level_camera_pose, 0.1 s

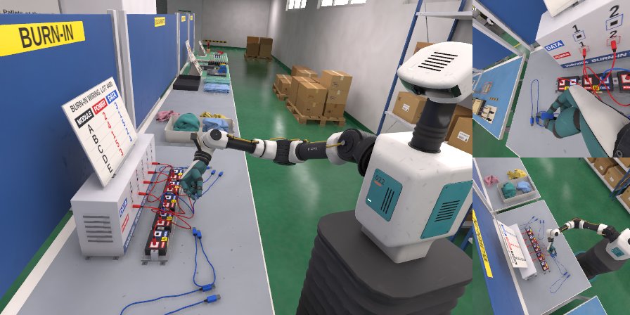R -97 566 827, 39 35 -85, -84 51 -17, 1, tips 16 36 124, 16 57 125, 7 46 62, -10 43 55, -22 42 50. Base. Camera 1619, 3 44 90, 100 -8 0
R476641457539535415416551483001t500500500i500500500m500500500r500500500l500500500 B500500500

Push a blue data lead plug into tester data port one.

R470636457526527407424565497000t502514495i503484494m500499501l501500501
